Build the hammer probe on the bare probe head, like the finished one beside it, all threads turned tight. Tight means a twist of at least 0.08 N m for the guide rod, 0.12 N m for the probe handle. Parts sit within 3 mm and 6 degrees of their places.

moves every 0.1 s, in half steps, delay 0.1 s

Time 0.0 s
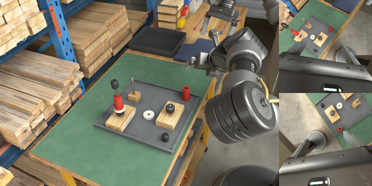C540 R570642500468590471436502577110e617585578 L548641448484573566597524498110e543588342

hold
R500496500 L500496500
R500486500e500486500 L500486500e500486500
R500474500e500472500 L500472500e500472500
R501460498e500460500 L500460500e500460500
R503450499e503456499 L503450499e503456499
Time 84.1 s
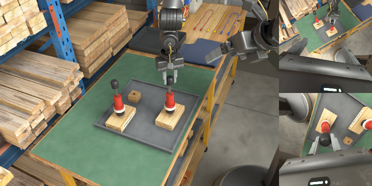C540 R521681481500600500401500483033e536580532 L554602407459573554590524537110e591550308

hold
R502504501
hold
R504504500
hold
R504504498
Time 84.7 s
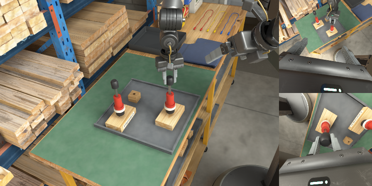C540 R521681481500600500401500483033e536580533 L554602407459573554590524537110e591550308

hold
hold
R502504497
R500504496
hold
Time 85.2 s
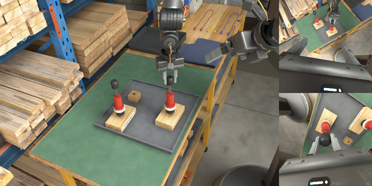C540 R522680481500600500401500483033e536580532 L554602407459573554590524537110e591550308

R498504496
hold
R497504498
R495504497
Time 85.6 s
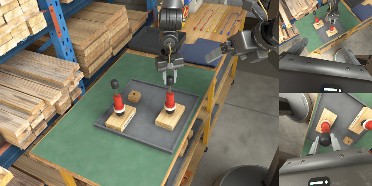C540 R521681481500600500401500483033e536580532 L554602407459573554590524537110e591550308

hold
R496504500
R496504502
R496504502
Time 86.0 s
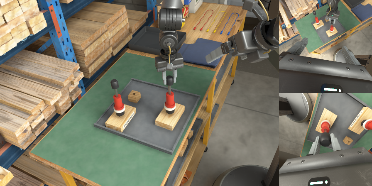C540 R521681481500600500401500483033e536581532 L554602407459573554590524537110e591550308

R496504502
R497504505
R500504504
R501506506
R501504506
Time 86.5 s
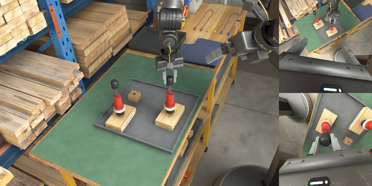C540 R521681482500600499402500483033e536581533 L554602407459573554590524537110e591550308

R503504507
R504504505
R507506504
hold
R507504504
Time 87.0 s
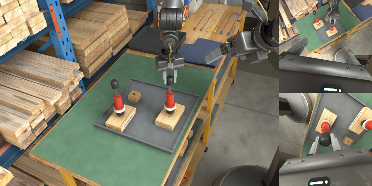C540 R522681481500600499401500483033e536581533 L554602407459573554590524537110e591550308

R508504503
R509506501
R507506500
R504504500
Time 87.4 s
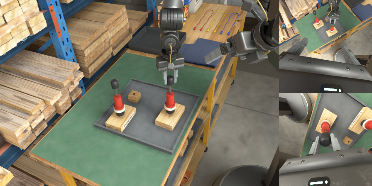C540 R522680481499600500401499483033e536580533 L553602407459573554590524537110e591550308

R503504499
R501506498
R501506498
R499504497
